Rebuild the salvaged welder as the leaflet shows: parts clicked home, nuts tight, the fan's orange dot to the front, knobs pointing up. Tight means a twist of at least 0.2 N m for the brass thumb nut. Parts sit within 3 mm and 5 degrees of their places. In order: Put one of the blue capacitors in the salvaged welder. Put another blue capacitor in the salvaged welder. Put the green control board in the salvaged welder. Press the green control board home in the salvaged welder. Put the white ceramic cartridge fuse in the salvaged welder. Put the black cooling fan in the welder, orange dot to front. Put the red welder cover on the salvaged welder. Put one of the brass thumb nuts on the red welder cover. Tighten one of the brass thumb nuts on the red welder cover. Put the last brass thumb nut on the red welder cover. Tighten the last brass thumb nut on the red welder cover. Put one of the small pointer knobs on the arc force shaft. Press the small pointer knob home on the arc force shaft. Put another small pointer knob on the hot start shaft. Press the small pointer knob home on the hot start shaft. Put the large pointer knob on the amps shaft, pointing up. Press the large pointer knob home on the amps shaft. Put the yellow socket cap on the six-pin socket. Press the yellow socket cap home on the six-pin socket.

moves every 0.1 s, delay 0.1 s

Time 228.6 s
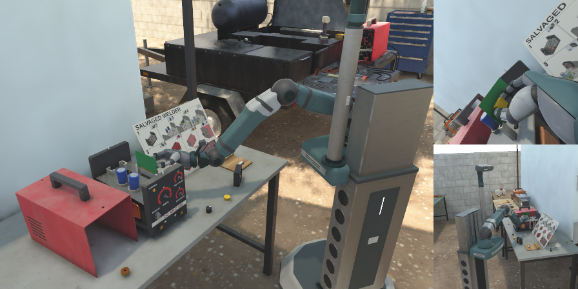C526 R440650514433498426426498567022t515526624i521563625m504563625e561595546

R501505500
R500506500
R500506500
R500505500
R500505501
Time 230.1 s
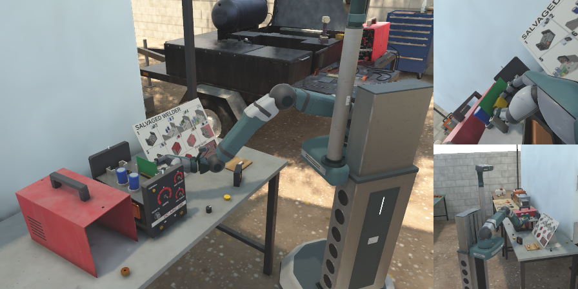C526 R441656514433498426426497567024t516526624i521565626m504564626e559599545

R501499500t499492500i500508500m500509500
R501499501t499489500i500510499m500510499
R504497504t498488501i500507500m500506500
R507495507501501500500t498489501i500503500
R507489509505501499500t499496500
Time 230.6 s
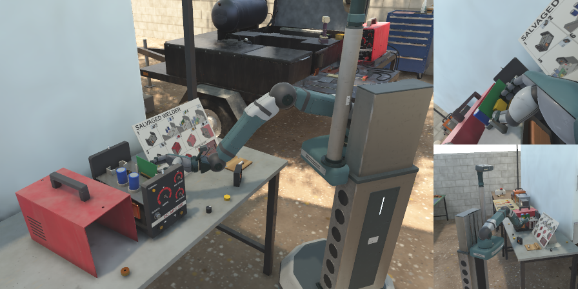C526 R442655515433498426426497567042t515517624i521575625m504575625e559598546

R505483509508501498500t500503500i500499500
R502479505511501497500
R499477501513500497500
R497479500513500497500t500502500
R497482499512499497500
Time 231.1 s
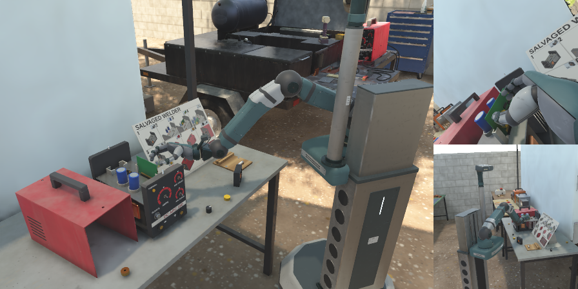C526 R443646518432514428427488567041t515518625i521574625m504574626e564587548

R497485499512499497500
R497487499513499497500
R497489499513499497500
R497490498513498497500
R497491498514498496500
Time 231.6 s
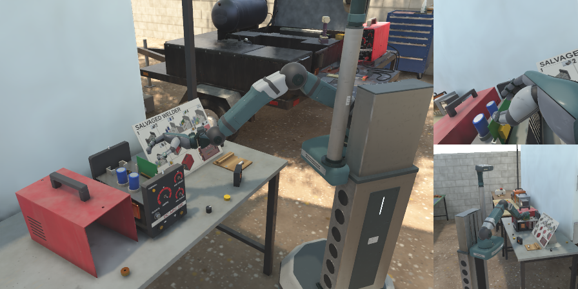C526 R441640517435534432425477562040t515519624i521574625m504574626e568581549

R497493498514498496500
R497495498513497497500
R497495498513497497500
R496496498514497496500
R496497498514496496500
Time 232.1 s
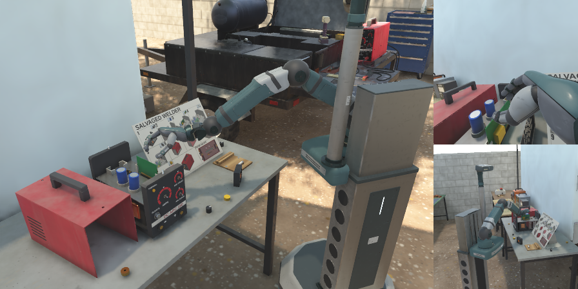C526 R440638517440552440421469552040t515519624i521574625m504574626e570578549

R496498498514496497500
R497498498514496497500
R497498498514495496500
R496498498514495496500
R496499498514495496500
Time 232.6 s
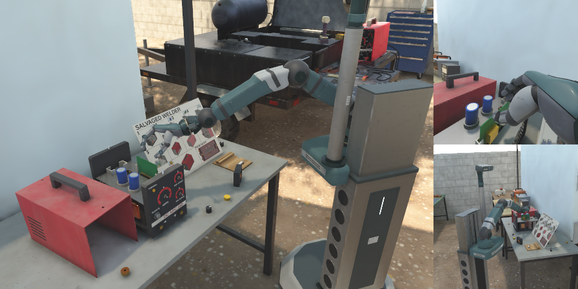C526 R438637516449572453414462535040t515519624i521574625m504574626e570578548

R496499498514494497500
R497498498513494497500
R497498498513494496500
R496499498513494496500
R496499497513493497500
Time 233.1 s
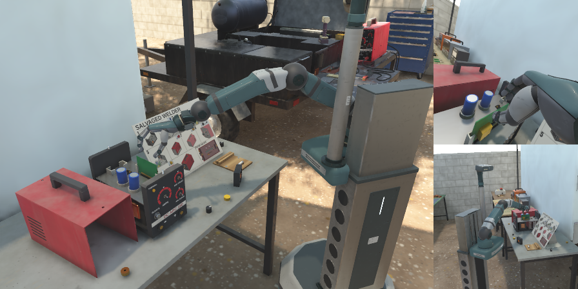C526 R436637515459585467409462516040t515519624i521574625m504574626e568581547

R496499497512493497500
R497498498511493497500
R497499499509494497500
R498500499507495498500
R499500499504497499500
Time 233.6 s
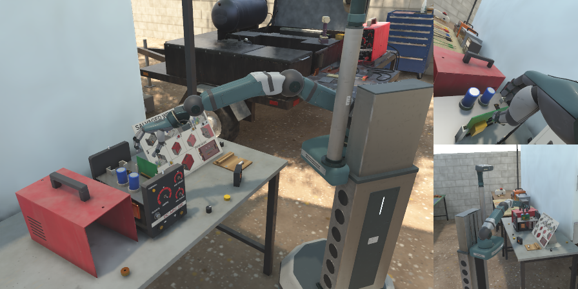C526 R434637515467592481406466498040t515519624i521574625m504574626e565586546

hold
hold
hold
Rt504502500i500504500m500501500
Rt529517498i501522499m500512502
Rt549538485i503547489m500531502
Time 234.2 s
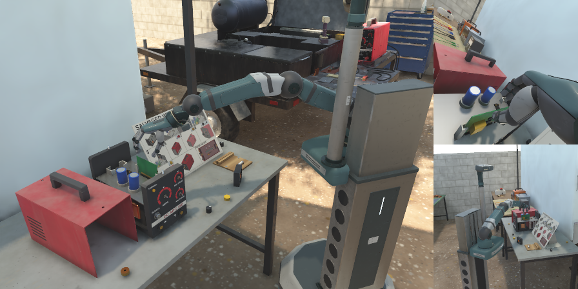C526 R434637515468593483406466495041t518520625i521576626m504575626e564588546

Rt548557468i504556479m500563487
Rt520564456i504546474m501563477
Rt492553461i502522484m501539481
Rt486530478i501507493m501515489
Rt491510493i499497502m500502498
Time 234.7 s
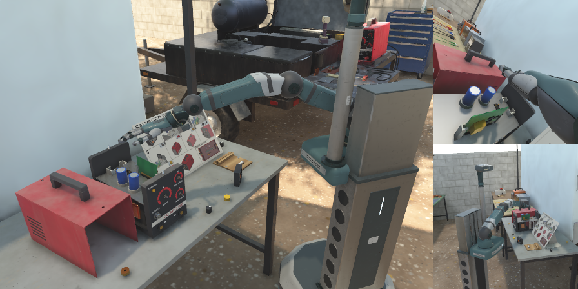C526 R434637515468593483406466495031t565597578i526640601m504646609e564588546

Rt498493506i494477518m499478513
Rt494479513i491445527m499431515
Rt483465513i492422520m501403481
Rt470456502i497431507m502423455
Rt471462494m502464454
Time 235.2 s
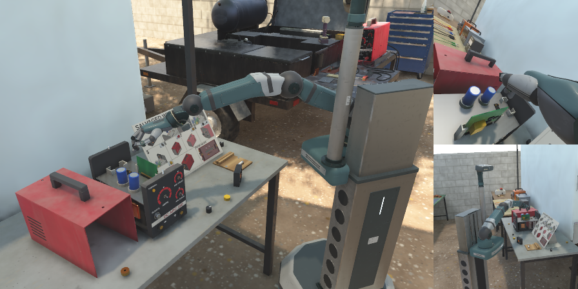C526 R434637515468593483406466495000t548577589i516576629m504561610e564588546

Rm501493478
Rt490488495i500495499
Rt496496498m500500497
R500501500t497497498i500498499m500500498
R500503500500500500500
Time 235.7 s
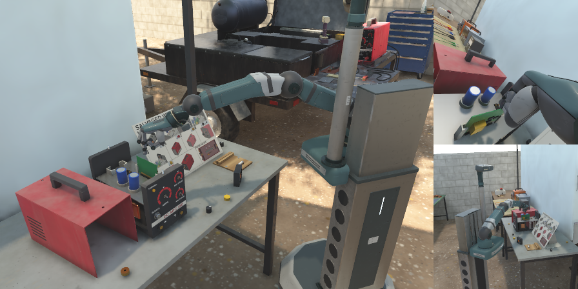C526 R434637515468593483406466495000t523546581i517549625m506544576e564588546

R500505501
R500506501i500498500
R500506500
R500506500
R500506500i500501500
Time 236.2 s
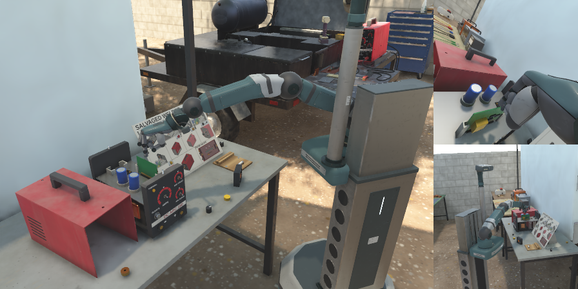C526 R434640515468593483406466495000t521544580i517546624m506544574e564588546

R501506500i500502501
R501506500
R500505500i500501500
R500505500
R500505500
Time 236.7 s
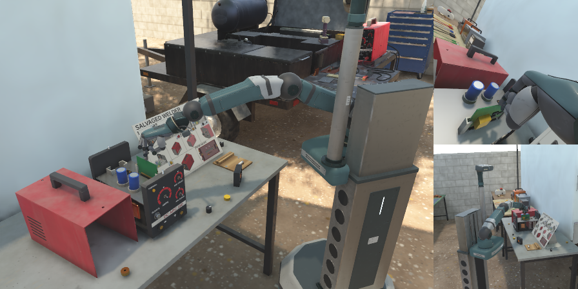C526 R434643515468593483406466495000t521544580i518548624m506544574e563589546

R501506500i500498499
R501509500i500498500
R500511500
R500513500i501496499
R500515500i500498499
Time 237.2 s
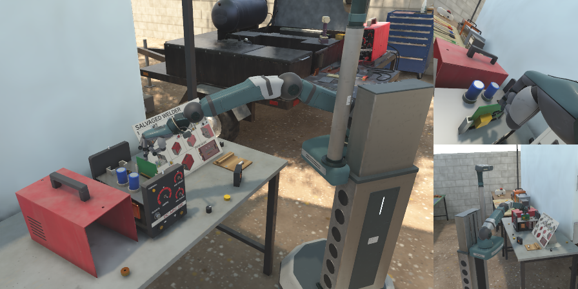C526 R434644515466593483406465495000t521544580i517549625m506544574e563589546

R500517500i500498499
R500519500i500498499
R499522501i500499500
R499524501i500499500
Ri500498499
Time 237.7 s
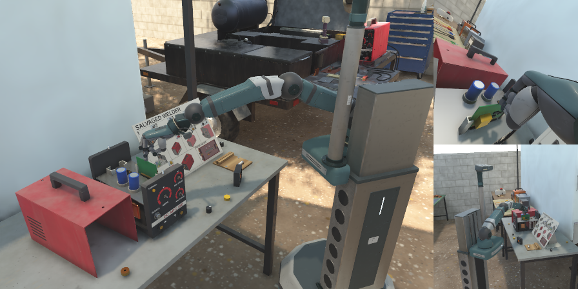C526 R434644515465592483407463495000t521544580i517550625m506544574e563589546

R497502500500500498500i501496498
R497502500i501495498
hold
Ri500498500
Ri500496499
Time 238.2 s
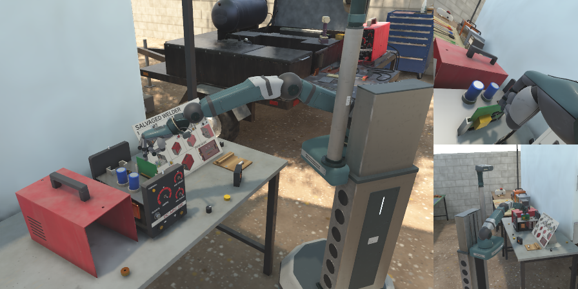C526 R434644515466592483407464496000t521544580i517547624m506544574e563589546

hold
R501500501500500498500i500498499
R501493501i500499499
R501485501
R501478500t500501500i499504501
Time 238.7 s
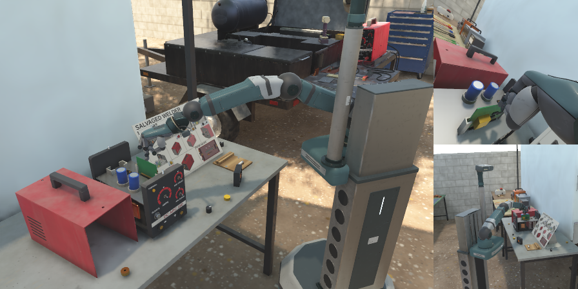C526 R434643515467593483406466496000t521543580i518544623m506544574e563589546

R501480500i499505502
R500489500
Ri500502501
hold
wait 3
Rt500500506i499508502
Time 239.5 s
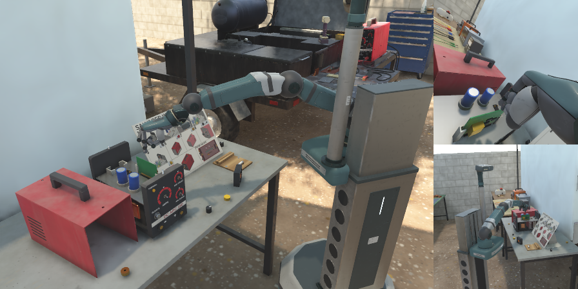C526 R434636515467593483406466496000t521544580i518548625m506544574e564587546

Rt498493527i497526505
Rt496470542i497545502
Rt496452536i499548497
Rt496451517i500534495
Rt498469502
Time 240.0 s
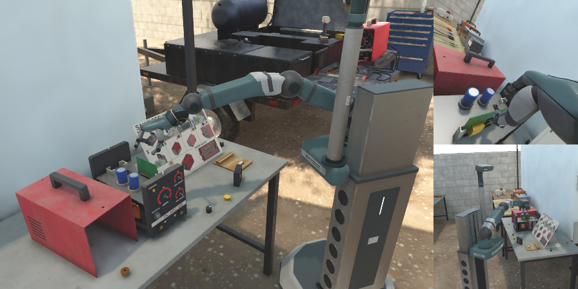C526 R434636515467593483406466496043t517510625i515593627m506544574e564587546

Rt499486498
hold
hold
R516505503501500499500t500504501i500496501
R533511507501500497500t500511501i500489502
R547514510501500496500t500515501i500488501
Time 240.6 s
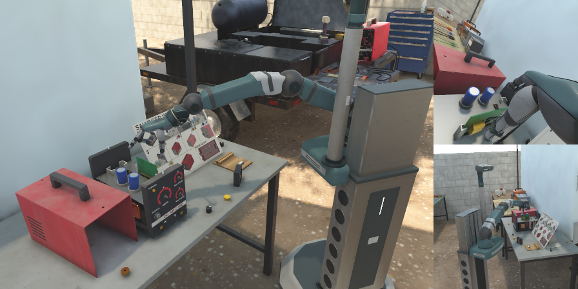C526 R436637515468593483406467495070t515489623i515604624m506544574e566584546

R553518512501500495500t500512500i500487500
R556521512501500495500t500510500i500489500
R557520512501500495500t500512500i500488500
R557520512501500494500t500513500i500488500
R557521512501500494500t500511500i500488500
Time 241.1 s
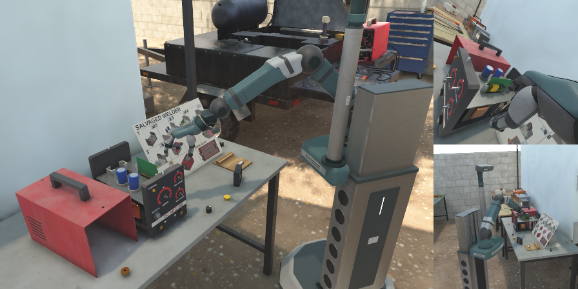C526 R464646521474595484404473495041t515508625i515584626m506544574e582564550

R556521512501500494500t500509500i500488500
R556520512501500494500t500508500i500488500
R553519511501500495500t500509500i500494500
R547517510501500495500t500499500i500498500
R538514508t501506498i501492498m500500499
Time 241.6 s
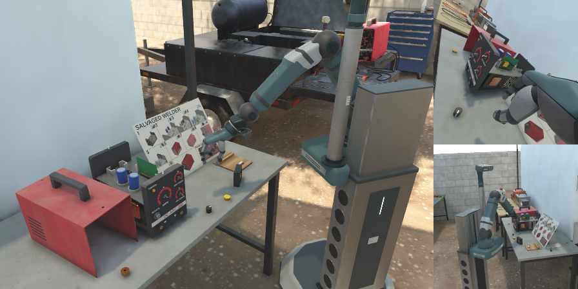C526 R491656527482597486402481495019t515522625i515568626m506544574e596553553

R529511506500500497500t500504500i500498500m501500500
R517506503t501510498i501492498m500500499
Rt501516496i502486496m500500497
R500500500500500499500t500502499i500498499m499500500
Rt499495502i499507502m500500501
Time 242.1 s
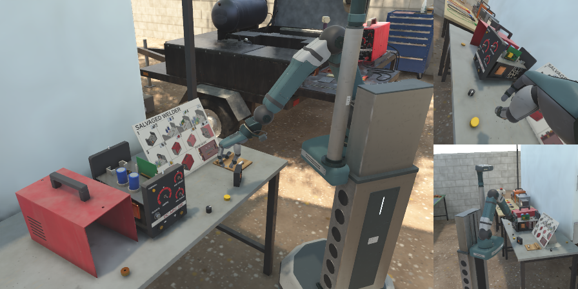C526 R507662531486598487401485496003t516533623i517558623m506544573e602551554

Ri498511503 B500500499
Rm500500501 B500500491
B500500475
R500500501 B500500457
B500500443
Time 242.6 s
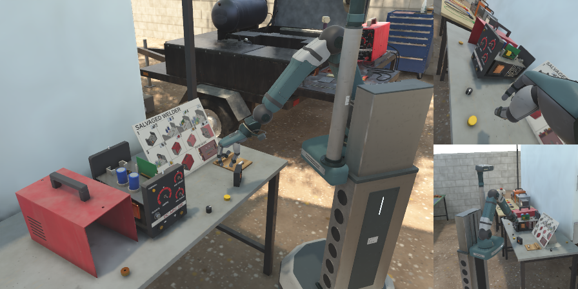C526 R506662533486598487401486497011t515529625i515565625m506544574e602551555

R500500501 B500500435
B500500432
B500500436
B500500445
B500500460
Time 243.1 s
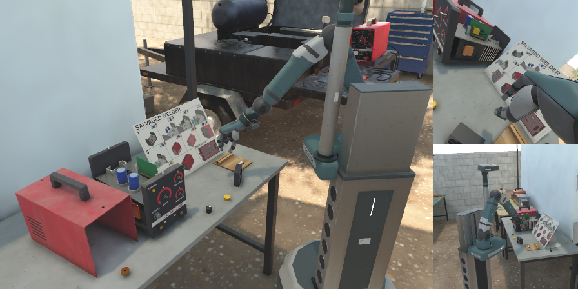C526 R507662566484598491403486521011t515528625i515565625m506544574e605551564

B500500477
R500500499 B498500489
B492500486
B483500470
B473501453
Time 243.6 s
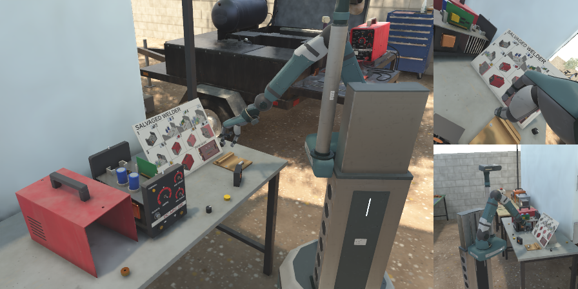C526 R509662578483598492406486530011t515528625i515565625m506544574e607551566

B466502441
R500500501 B461502434
B460502432
B462502434
B467502441
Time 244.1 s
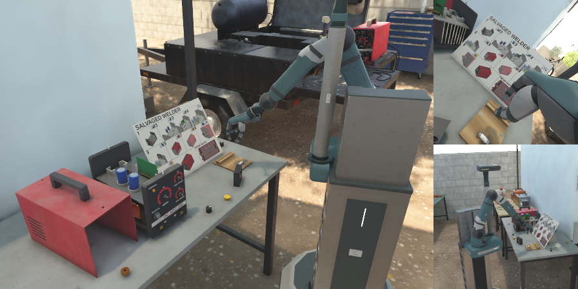C526 R516662588482598496414486550011t515528625i515565625m506544574e609551556

B474501454
R501500500 B483501471
R500500500 B493500488
R500499500
R500500500
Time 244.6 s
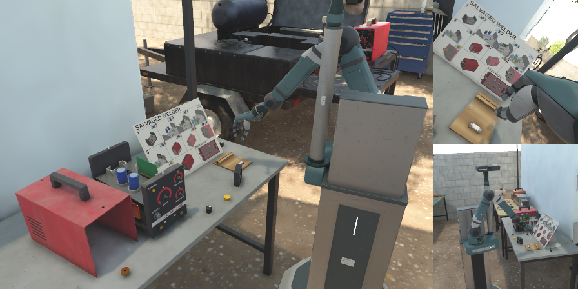C526 R522662593481598499423486562011t515528625i515565625m506544574e609551549

hold
hold
hold
hold
R504511498
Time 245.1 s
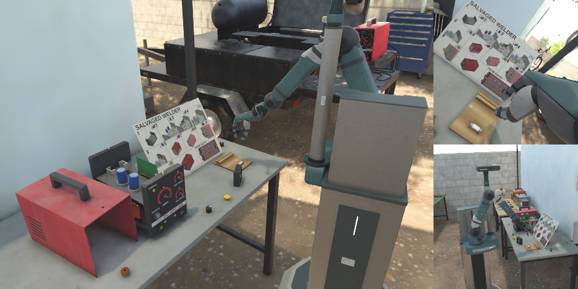C526 R522662593481598499422486561011t515528625i515565625m506544574e609551549

R507523496
R509529495
R510530495
R509526496
R507520497
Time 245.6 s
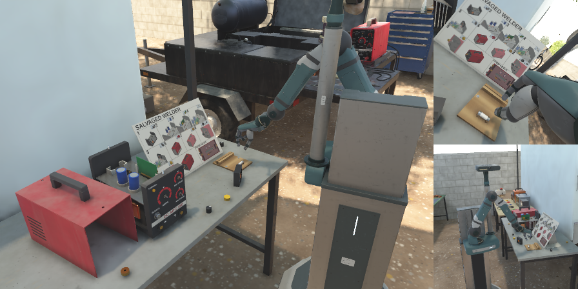C526 R526674591481598499422486562011t515528625i515565625m506544574e604554552

R504511498
hold
hold
hold
R498509500499501500500
R496517500
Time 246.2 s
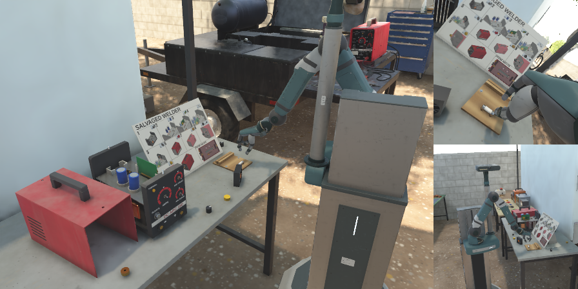C526 R528678591481598499422486562011t515528625i515565625m506544574e601556553

R495521500
R496520500500500501500
R497519499
R497518499
R497515500
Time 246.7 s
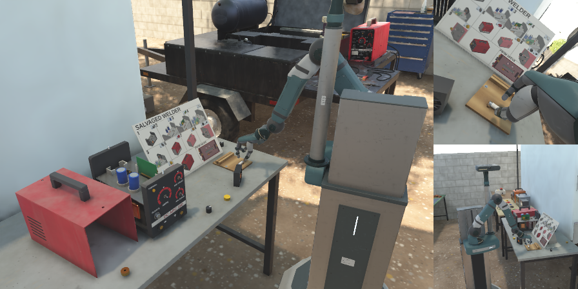C526 R525688591480598498423486562011t515528625i515565625m506544574e594562557

R497512500
R498508500
R500505500
hold
R500502500t500506500i500495500
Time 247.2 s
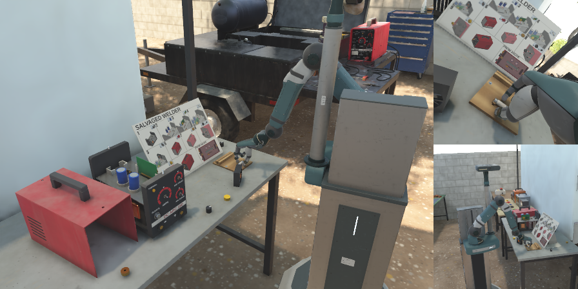C526 R524694590480598498423486562011t515528625i515565625m506544574e590566559

hold
Rt500506500i500495500
R500502500t500506500i501495500
Rt500506500i501495500
Rt500506500i501495500
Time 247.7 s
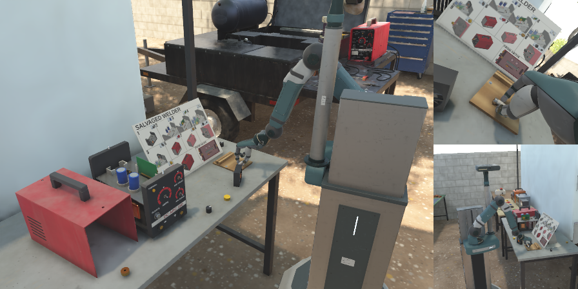C526 R524694590480598497423486562003t515534625i516559626m506544574e590566559

Rt500503499i500498499
Rt500506498i500494498m500500499
Rt500510496i501490496m500500497
Rt501511496i502489496
R500499500t501512496i502489496m500500497
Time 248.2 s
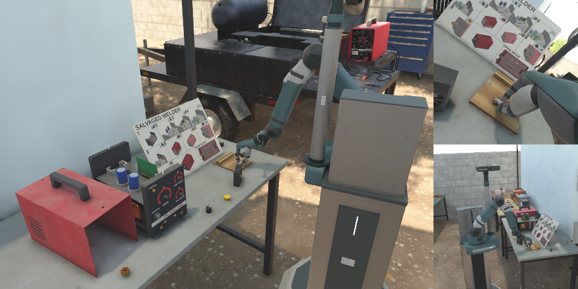C526 R524694590480598497423486562000t515537625i516557626m506544573e590566559

R500494500m500500497
R500486500m500500497
R501479500m500500497
R500476500
R500477500m500500497
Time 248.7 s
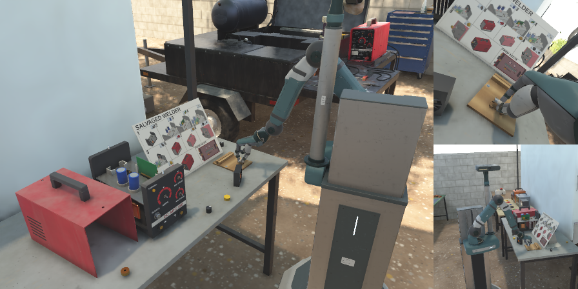C526 R524690590480598497423486562000t515537625i516557625m506544569e593563558

R500483499
R500491499
Rm500500497
R500500500
hold
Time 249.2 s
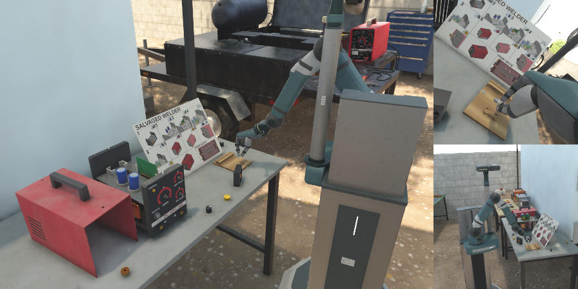C526 R524682590480598497423486562000t515537625i516557625m506544565e598558555

hold
hold
R500501500
hold
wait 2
R491485500501498501500
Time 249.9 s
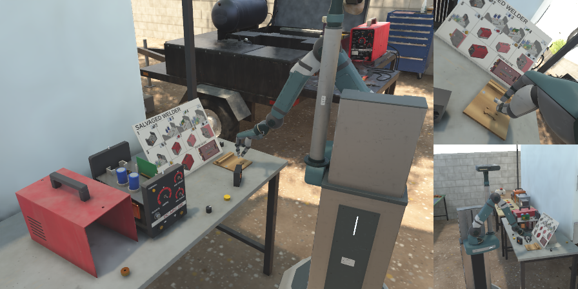C526 R524682590480598497423486562000t515537625i516557625m506544564e597559555

R481470500502497502500
R473457499503496503500
R469452499503496503500
R466448499503496503500
R466447499503496503500
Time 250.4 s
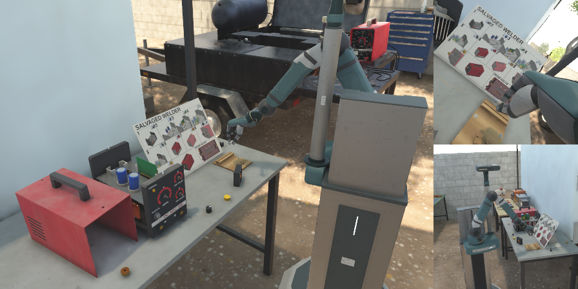C526 R512663591477597500420480557000t515537625i516557625m506544564e602554550

R467448498503496504500
R467449498503496504500
R469452499502497504500
R472457499502497503500
R477465499502498503500
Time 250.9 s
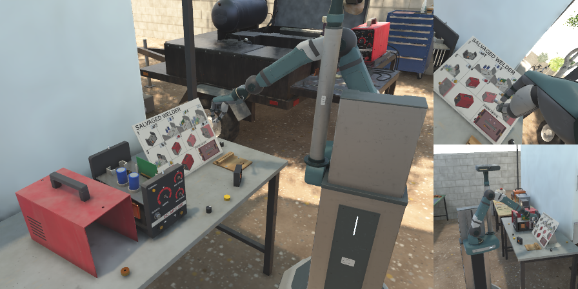C526 R495636590471596503418473550000t515537625i516557625m506544564e606551546

R482473499502498503500
R490485499
hold
R500499500
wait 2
B496500499
